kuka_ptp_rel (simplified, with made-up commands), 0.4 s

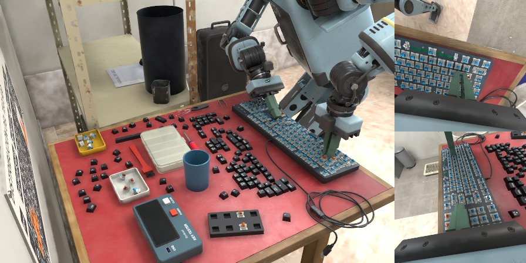R joints 62 -15 -86 89 49 -56 158, 191 313 784, -25 71 -65, 92 38 6, 0. L joints 86 131 -111 133 71 -42 30, 109 531 787, 4 1 -100, -38 92 0, 6. Torso joints 399. Base. Camera 514 1259 1346, -6 -84 -54, -100 9 -2

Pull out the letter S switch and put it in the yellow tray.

R: PTP_REL {A1 0.05, A2 -0.09, A3 0.02, A4 -0.10, A5 0.02, A6 -0.04, A7 -0.01}
L: PTP_REL {A1 0.04, A2 1.49, A3 1.61, A4 0.65, A5 2.08, A6 -1.22, A7 -1.77}
L: GRIP(0.0)
